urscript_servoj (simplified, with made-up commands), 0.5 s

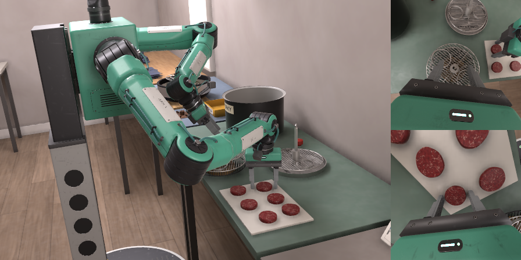R joints 24 60 -43 112 59 -87 -26, 469 -367 20, 0 0 -100, -91 40 0, 62. L joints 89 -9 -111 116 49 -87 -62, 390 -154 147, 55 -13 -82, -24 -97 -1, 60. Torso joints 689. Base. Camera -40 -1515 677, 23 91 -34, 96 -28 -8
right: servoj([0.4256, 1.0400, -0.7550, 1.9476, 1.0232, -1.5206, -0.4589])
right: rq_move(111)
left: servoj([1.5612, -0.1539, -1.9292, 2.0182, 0.8483, -1.5253, -1.0849])
left: rq_move(116)
set_torso([0.689])
set_base([0.000, 0.000, 0.0000])

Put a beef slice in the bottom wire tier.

right: rq_move(162)
set_base([0.000, 0.000, -0.0004])
